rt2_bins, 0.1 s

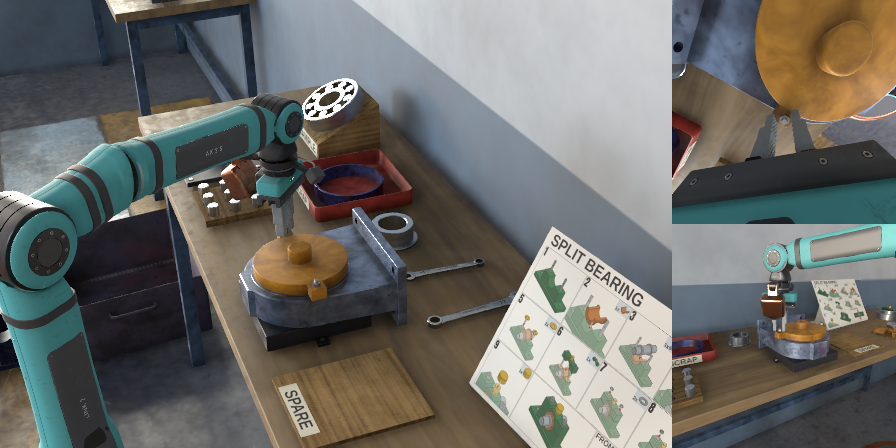R 545 171 132, 0 0 -100, -83 -55 0, 21. Camera -222 -1222 1054, 46 73 -50, 83 -56 -5

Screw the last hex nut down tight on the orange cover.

0 128 128 128 129 127 164 206
